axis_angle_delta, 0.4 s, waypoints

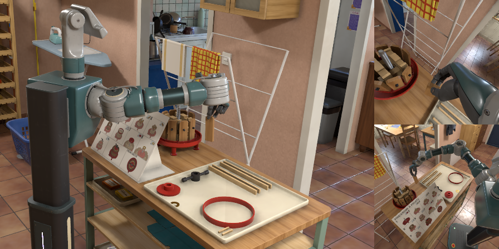R 649 -310 219, -3 30 -95, 97 -21 -9, 6, tips 15 36 124, 23 57 125, 5 57 125, -10 42 56, -22 42 51. Base. Camera -1237 -945 903, 87 35 -35, 39 -92 5

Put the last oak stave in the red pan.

position: 6.7 4.7 -0.6; rotation: -0.01 -0.02 -1.00 33.8; gripper: 0.0; thumb: 0.2 1.8 -0.7; index: -0.1 -0.7 -0.3; middle: 0.1 -1.0 -0.4; ring: 0.0 -0.1 0.1; little: 0.0 0.0 0.0
base: 0.0 0.0 0.0
